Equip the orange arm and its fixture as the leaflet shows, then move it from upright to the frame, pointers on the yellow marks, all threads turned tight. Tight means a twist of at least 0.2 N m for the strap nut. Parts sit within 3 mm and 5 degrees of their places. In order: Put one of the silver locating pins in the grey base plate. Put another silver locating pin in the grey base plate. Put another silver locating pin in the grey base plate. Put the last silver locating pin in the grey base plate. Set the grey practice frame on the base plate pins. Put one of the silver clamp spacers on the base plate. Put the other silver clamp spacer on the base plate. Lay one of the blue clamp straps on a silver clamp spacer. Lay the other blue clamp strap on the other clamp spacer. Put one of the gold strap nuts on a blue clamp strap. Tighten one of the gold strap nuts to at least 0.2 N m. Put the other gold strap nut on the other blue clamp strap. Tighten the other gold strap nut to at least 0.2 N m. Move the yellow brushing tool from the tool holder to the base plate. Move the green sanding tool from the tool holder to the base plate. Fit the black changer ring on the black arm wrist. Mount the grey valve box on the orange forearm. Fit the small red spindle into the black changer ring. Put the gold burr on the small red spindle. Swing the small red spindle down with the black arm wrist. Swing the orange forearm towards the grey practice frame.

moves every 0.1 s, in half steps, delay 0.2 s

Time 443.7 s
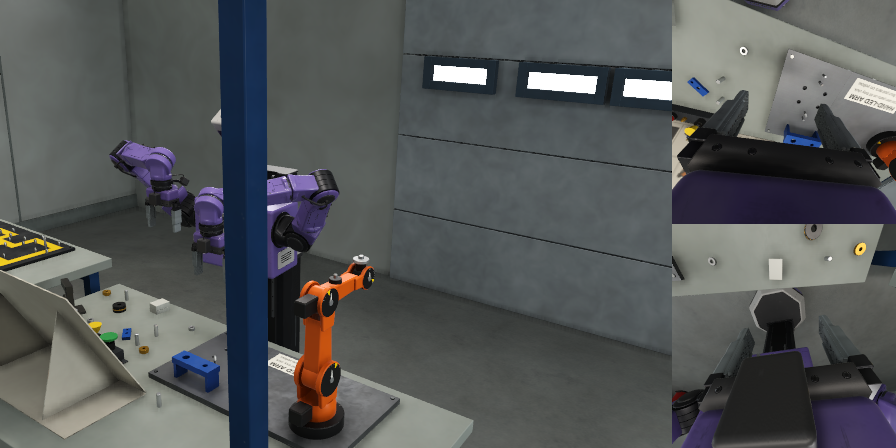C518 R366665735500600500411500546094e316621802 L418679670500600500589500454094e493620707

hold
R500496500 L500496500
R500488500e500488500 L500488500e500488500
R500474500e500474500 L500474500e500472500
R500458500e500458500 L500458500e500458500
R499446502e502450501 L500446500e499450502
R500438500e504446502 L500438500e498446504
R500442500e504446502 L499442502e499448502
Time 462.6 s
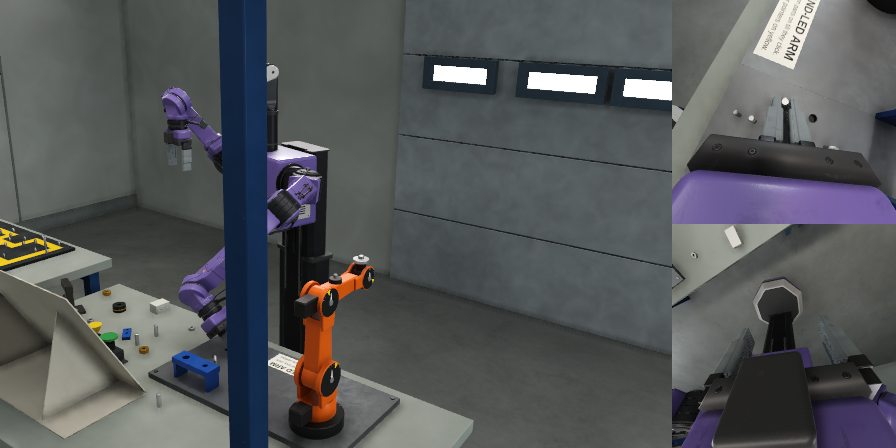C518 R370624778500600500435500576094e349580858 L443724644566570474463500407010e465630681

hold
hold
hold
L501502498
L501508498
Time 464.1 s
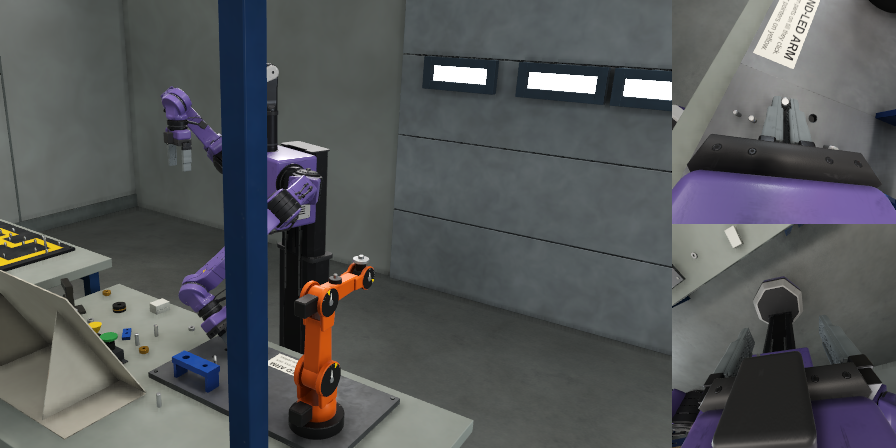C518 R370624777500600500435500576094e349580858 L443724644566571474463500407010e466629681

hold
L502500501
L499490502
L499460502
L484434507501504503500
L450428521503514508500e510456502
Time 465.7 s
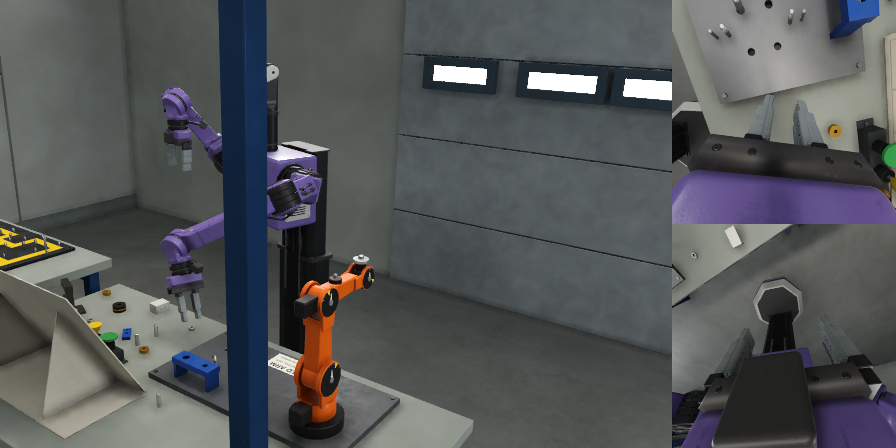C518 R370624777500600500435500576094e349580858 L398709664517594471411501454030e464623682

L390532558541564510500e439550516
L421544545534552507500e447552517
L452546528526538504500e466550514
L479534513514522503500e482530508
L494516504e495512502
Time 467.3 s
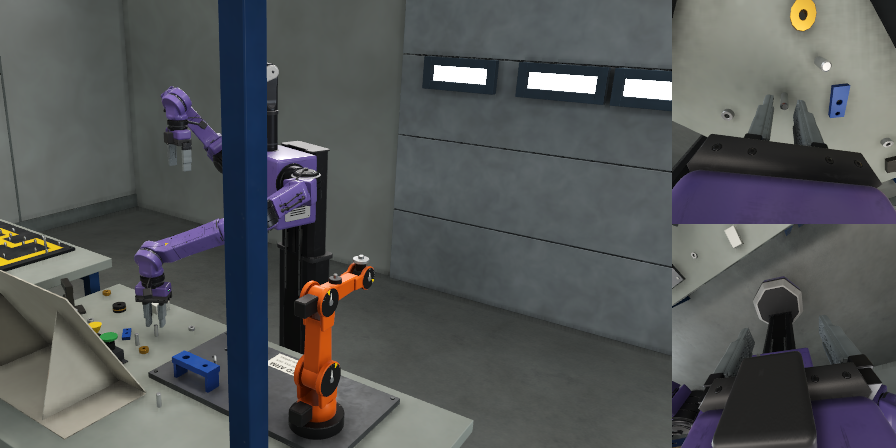C518 R370624777500600500435500576094e349579858 L372724677501600500400501506030e448638687

L500502500
hold
L500500500500498500470
hold
hold
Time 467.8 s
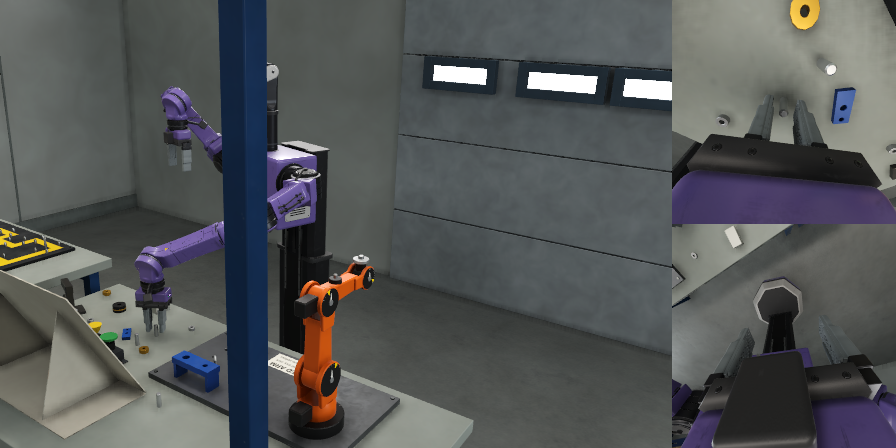C518 R370624777500600500435500576094e349579858 L372727677501600500400501506028e448639687

hold
L501496498
L509476495
L521454487e530478484
L548442468e558470474
L577446449e579472470
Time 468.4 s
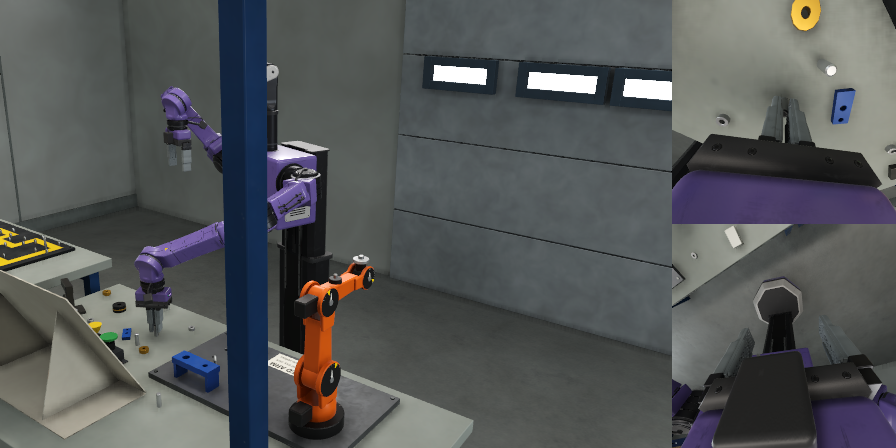C518 R370624777500600500435500576094e349579858 L373725677501600500400501505011e450637686

L596458434e594476471
L605468428e602482477
L608478427e599488485
L608484427e594494491
L609492428e588498495
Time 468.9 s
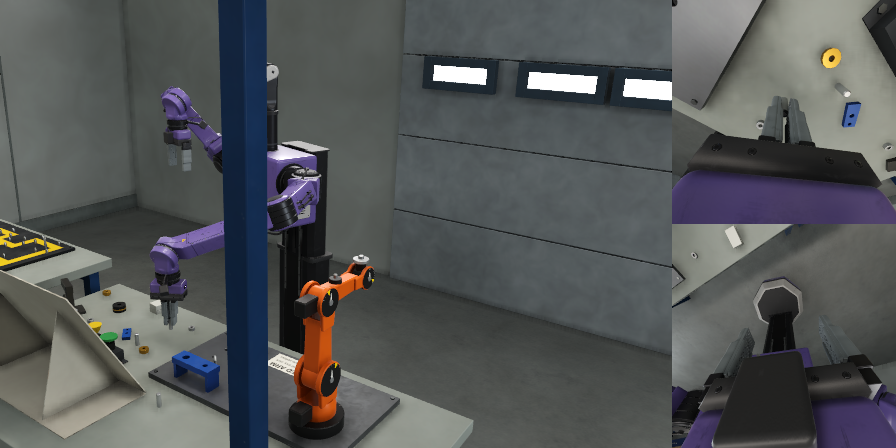C518 R370624777500600500435500576094e349580858 L389715666500600500400500505011e466632681

L609500428e582502501
L605512428e574504504
L596522434e560510507
L570538451
L542546472
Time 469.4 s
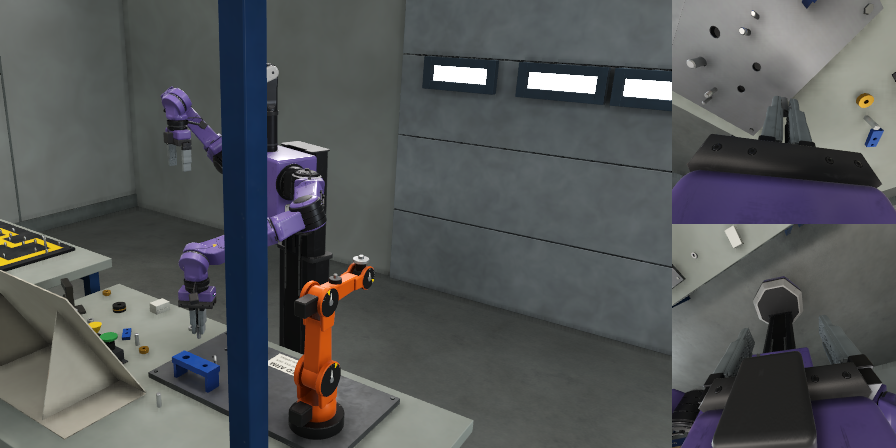C518 R370624777500600500435500576094e349580858 L415714648500600500400500505011e489632681

L516538492
hold
L500502500
hold
hold
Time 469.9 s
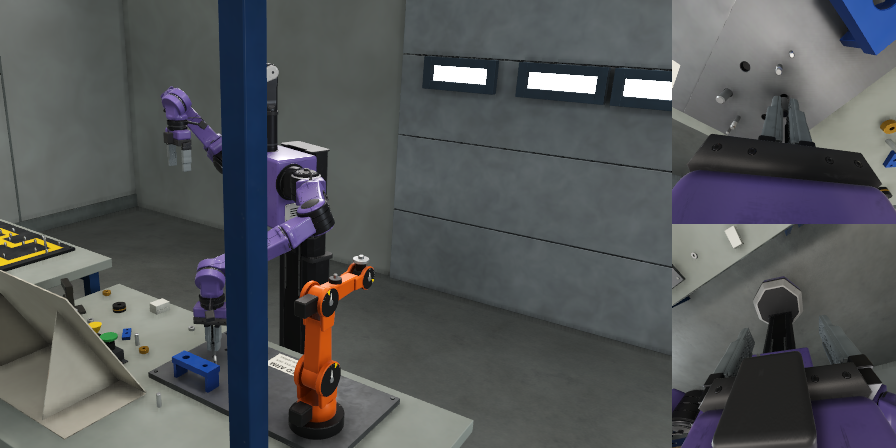C518 R370624777500600500435500576094e349580858 L422721643501600500400501505011e490634681

hold
hold
L498502499
L498504499
L499508497499500502500
L501510498
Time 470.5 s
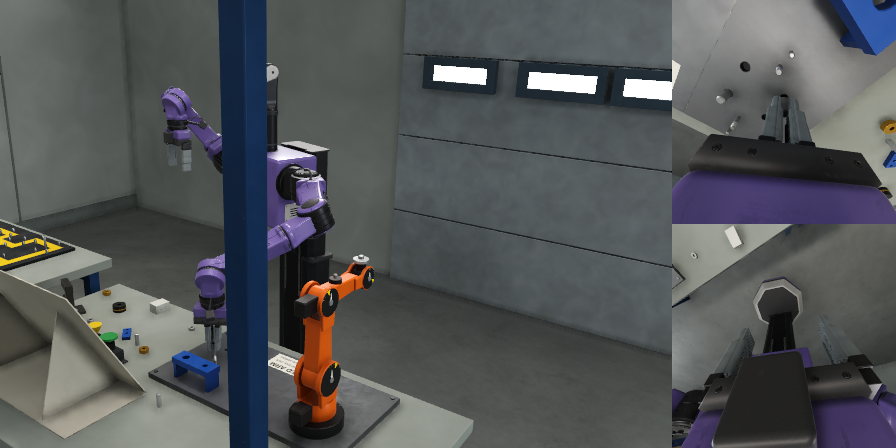C518 R370624777500600500435500576094e349580858 L422721643501600500400501505011e490635681

L500512500
L500512500
L499512502
L500516500
L500518500
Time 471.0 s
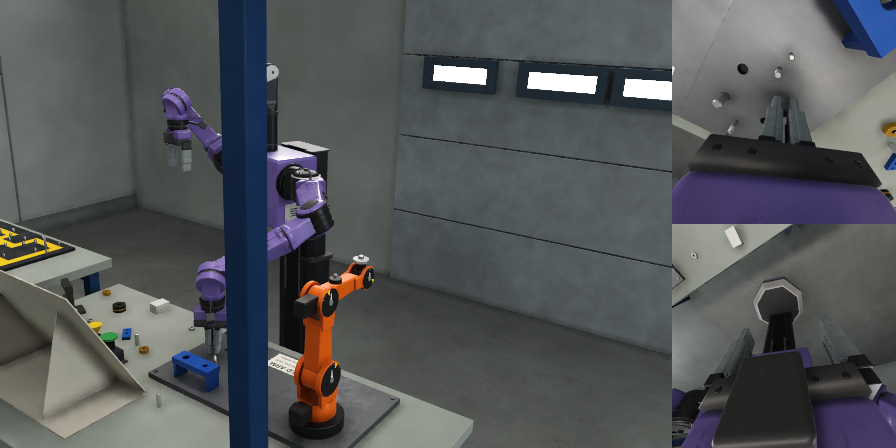C518 R370624777500600500435500576094e349580858 L422723643500600500400500505011e489635681

L499510497
hold
hold
hold
L498500499500500500515
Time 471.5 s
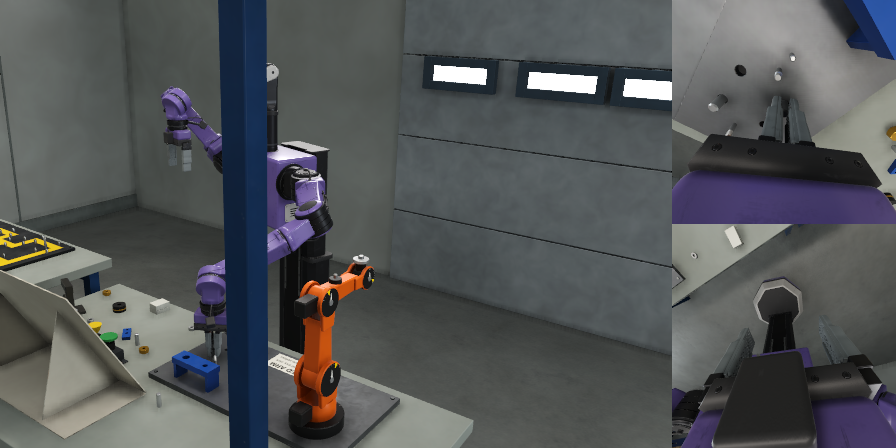C518 R370624777500600500435500576094e349580858 L423726643500600500400500505011e489636681

hold
hold
hold
L502500501
L502480501
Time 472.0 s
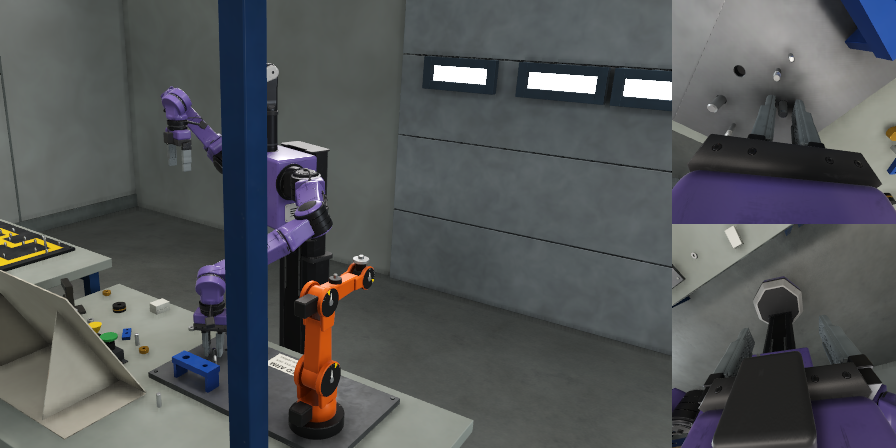C518 R370624777500600500435500576094e349580858 L422726643500600500400500505026e489636681

L500448500
L485418505
L462402513
L434412525e467474495
L406430533500502500504e440484493
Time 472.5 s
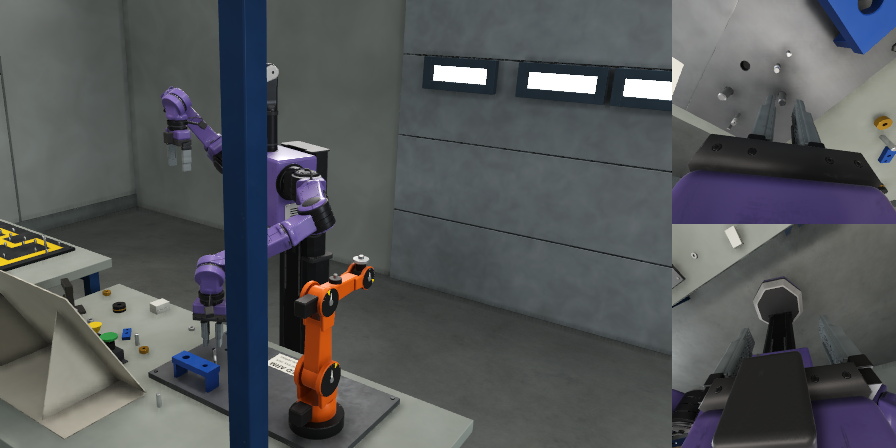C518 R370624777500600500435500576094e349580858 L421716643500600500400500505026e491633681

L389458539
L379478541
L377494542
L377504542
L379516543e388516521
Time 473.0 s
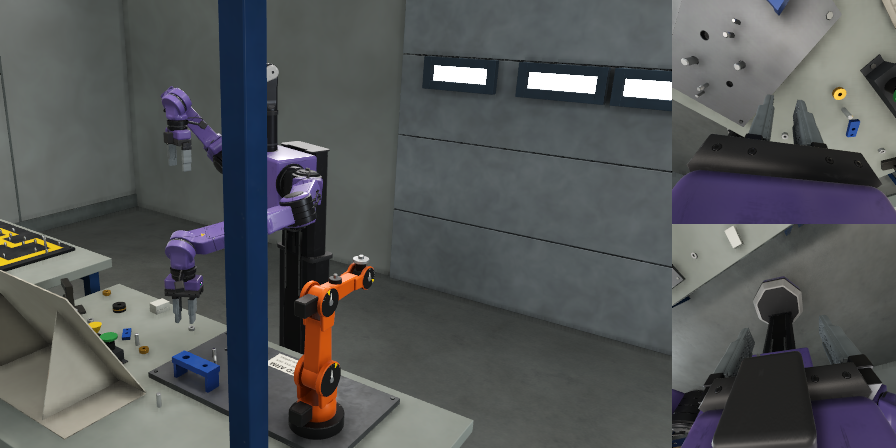C518 R370624777500600500435500576094e349580858 L396704652500600500400500506030e472629680

L381524542e386526531
L384536541e386532542
L390544537e384540552
L412552531
L442556520
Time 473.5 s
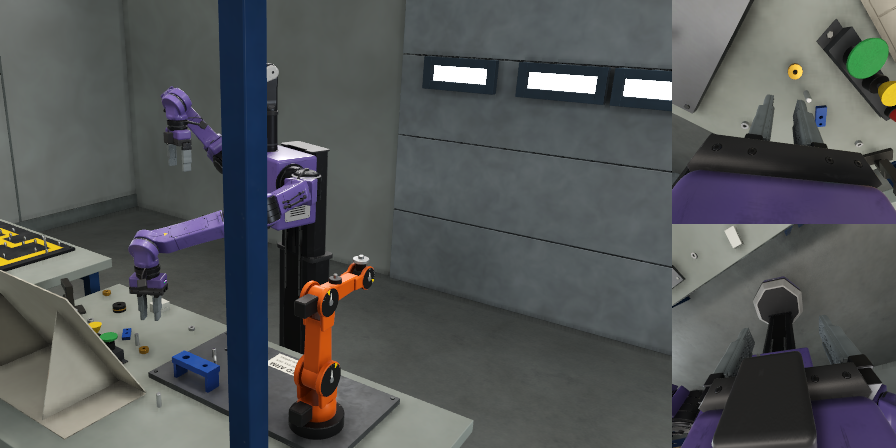C518 R370624777500600500435500576094e349580858 L372709660500600500400500506030e451632685

L473544508
L491526501
hold
hold
hold
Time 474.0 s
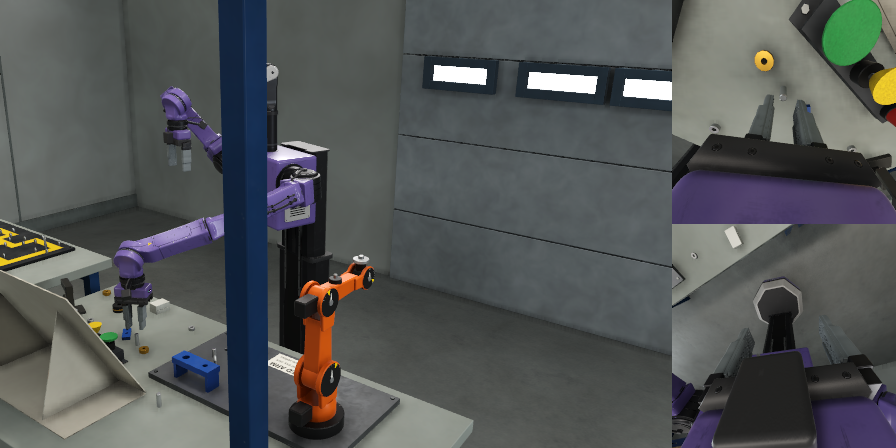C518 R370624777500600500435500576094e349580858 L362718664500600500400500506030e437640694

hold
hold
hold
L501512498500498500500
L502524496
L502542496501498498500
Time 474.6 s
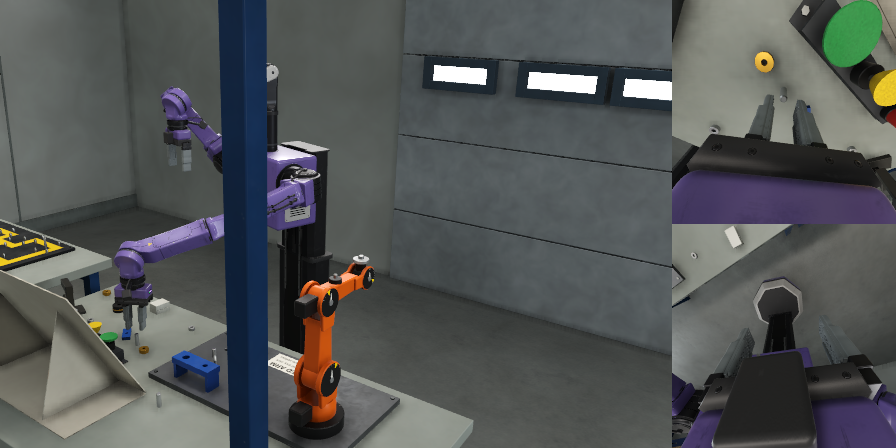C518 R370624777500600500435500576094e349580858 L362718664500600500400500506030e437640694

L502546496
L500538500
L500520500
hold
hold
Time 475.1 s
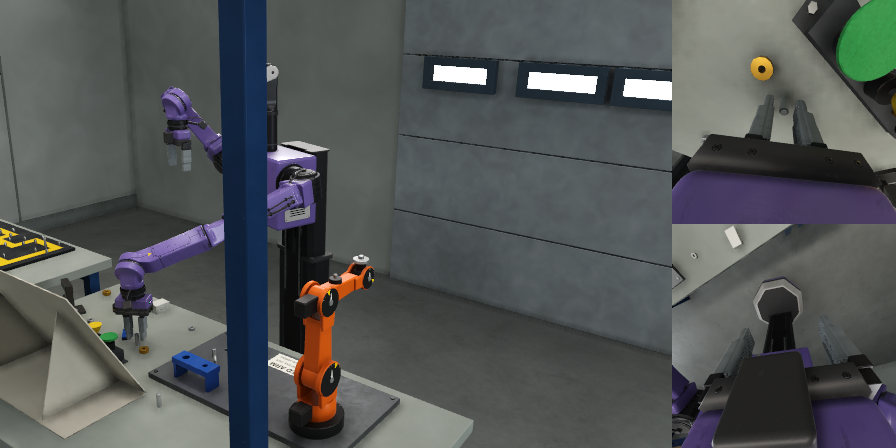C518 R370624777500600500435500576094e349580858 L362726663501600500400501505030e434645698

hold
L500500500500500500471
L500500500
hold
hold
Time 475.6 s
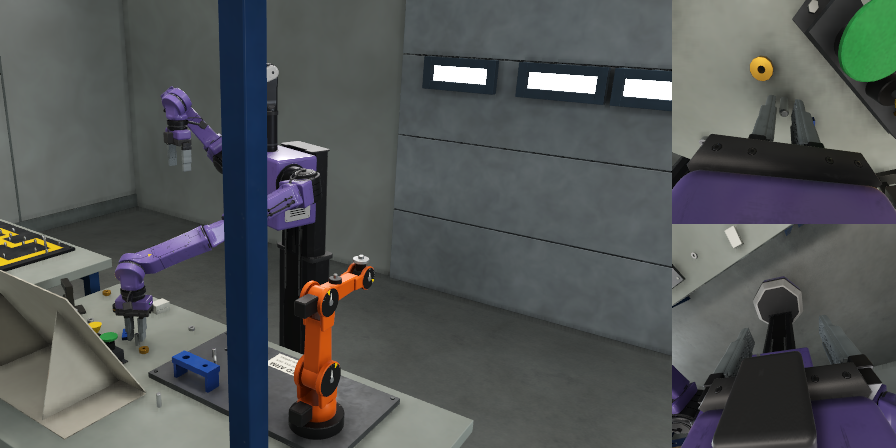C518 R370624777500600500435500576094e349580858 L362727663500600500400500505012e434645698

L501496498
L510478497
L521458496
L555446492
L586448490e608452432
L612458485
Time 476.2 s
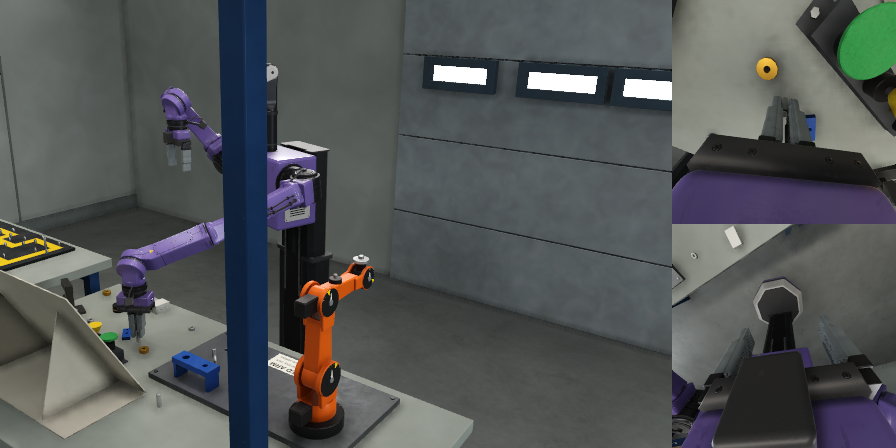C518 R370624777500600500435500576094e349580858 L365721662500600500400500505011e440640692

L619466484
L622476483
L623482484
L623488484e623488484
L623492484
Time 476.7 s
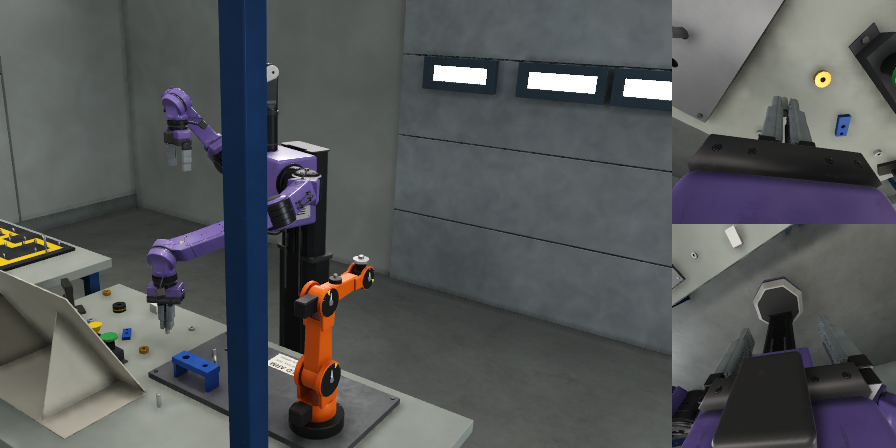C518 R370624777500600500435500576094e349580858 L389714659500600500400500505011e462632682

L623498484
L623504484
L619516484
L610526485
L580540490
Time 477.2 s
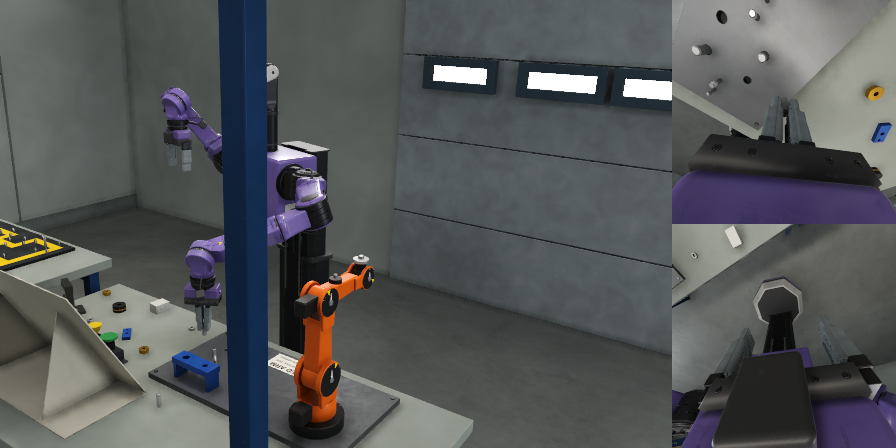C518 R370624777500600500435500576094e349580858 L419714655500600500400500505011e494631681

L546546493
L519534497
hold
L500504500
hold
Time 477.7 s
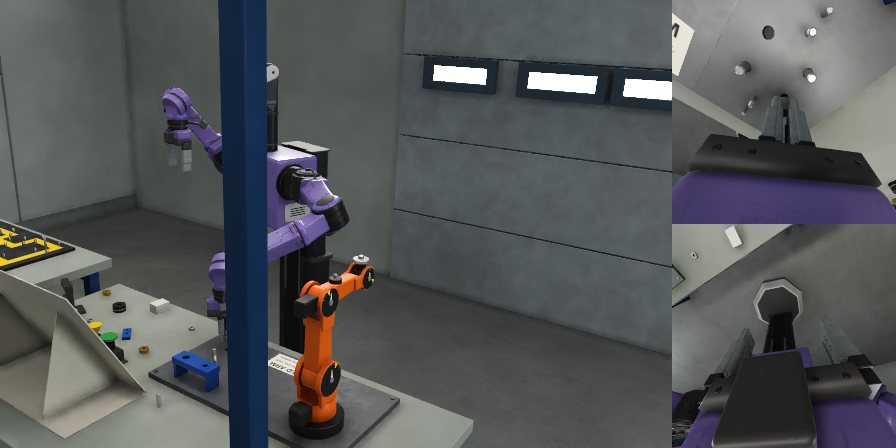C518 R370624777500600500435500576094e349580858 L430721654500600500400500505011e500632683

hold
hold
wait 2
L500500500
L500504500499500502500
L500508500
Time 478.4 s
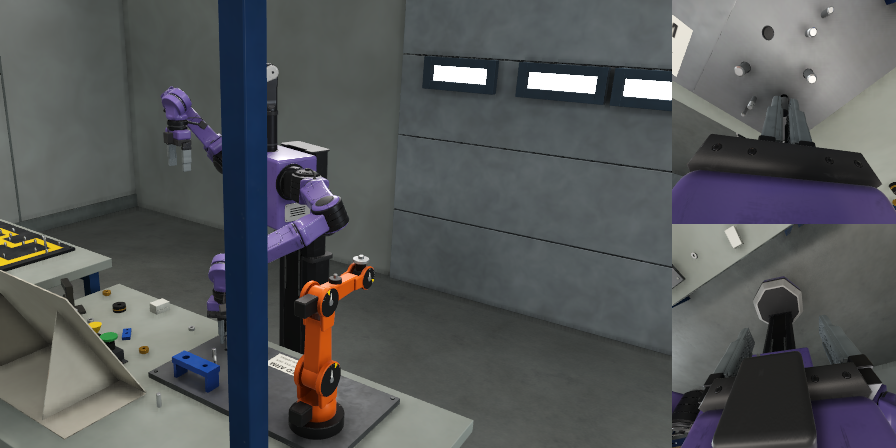C518 R370624777500600500435500576094e349580858 L430721654500600500400500505011e500633683

L500512500
L500512500
L500512500
L500512500
L500514500
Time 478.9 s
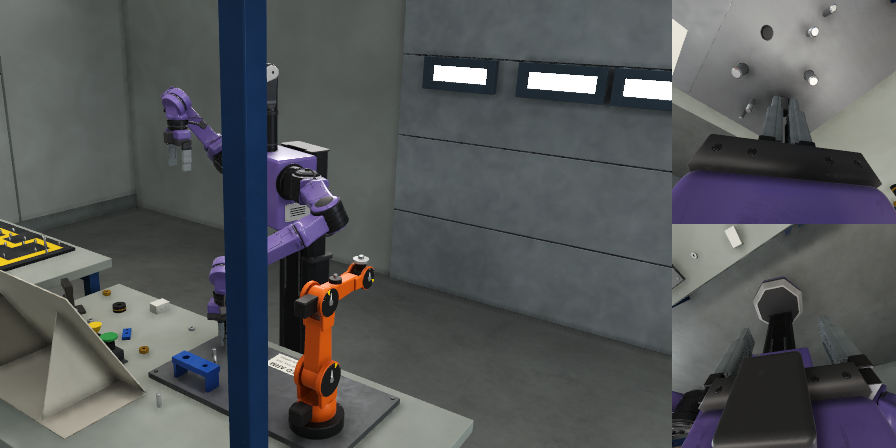C518 R370624777500600500435500576094e349580858 L430724654500600500400500505011e500633683

L500510500
L500506500
hold
hold
L500500500500500500515
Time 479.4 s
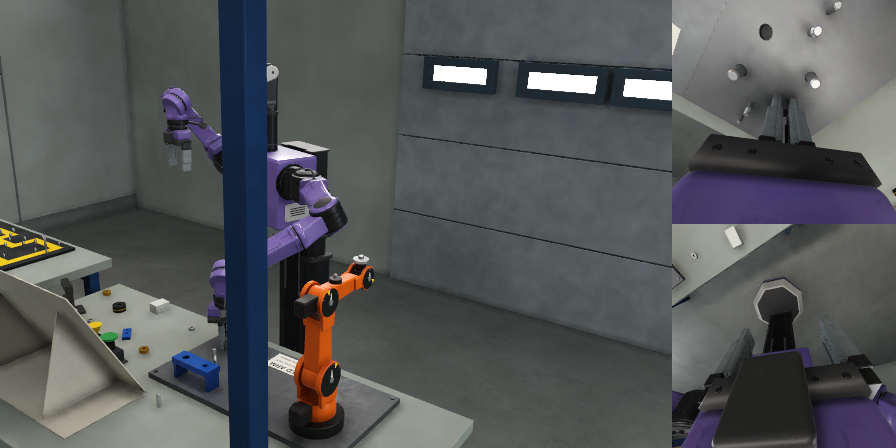C518 R370624777500600500435500576094e349580858 L430726654500600500400500505011e499634683

hold
hold
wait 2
L500480500
L500452500
L500416500e526486511
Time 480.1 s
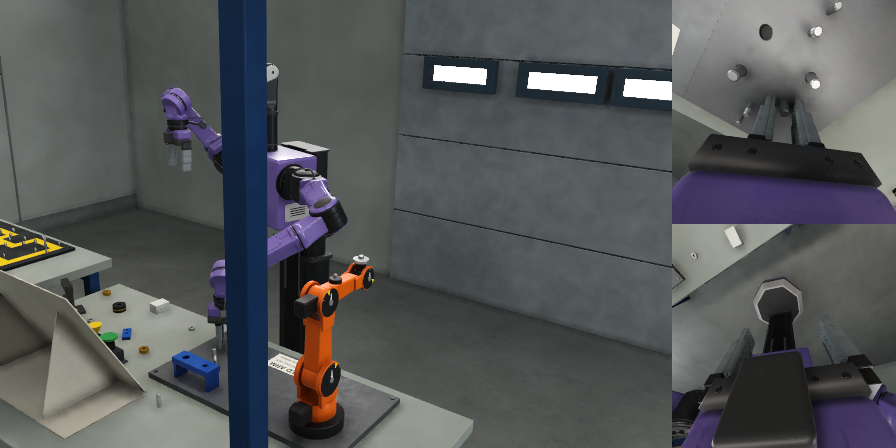C518 R370624777500600500435500576094e349580858 L430725654500600500400500505026e499633683

L500394500e530484510
L500382500e527486509
L500382500
L500396500
L500418500
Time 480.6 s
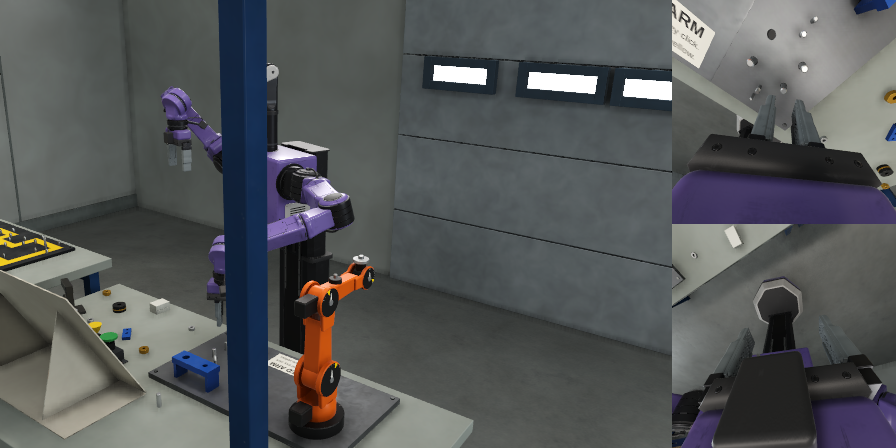C518 R370624777500600500435500576094e349580858 L430703654499600500400499505026e506630685

L500448500
L500474500
hold
hold
hold
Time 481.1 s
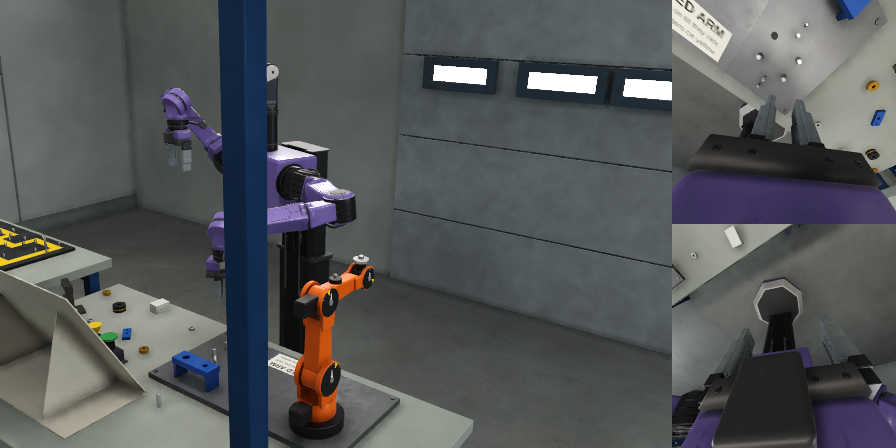C518 R370624777500600500435500576094e349580858 L430691654500600500400500505026e507628686

B504500502
B515500506
B529500511
B543500514
B554501518
B562501522
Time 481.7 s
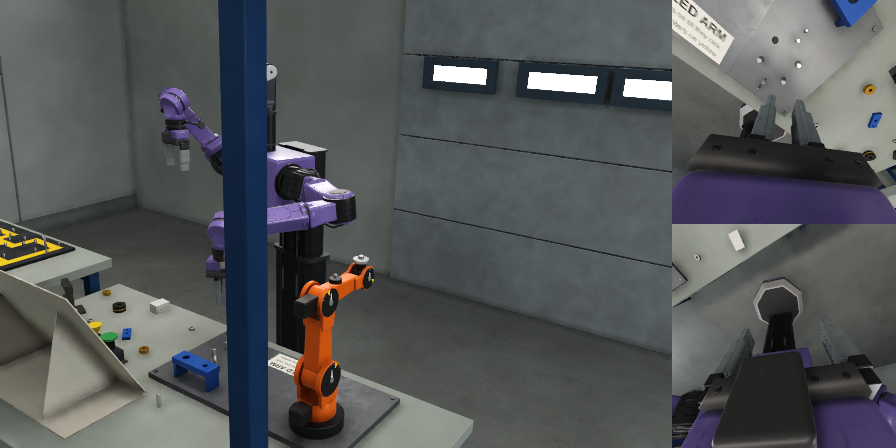C518 R368624773499600499434500575094e344580852 L429690650499600500400499503026e505628683

B565501524
B563501522
B557501522
B548501519
B536500514
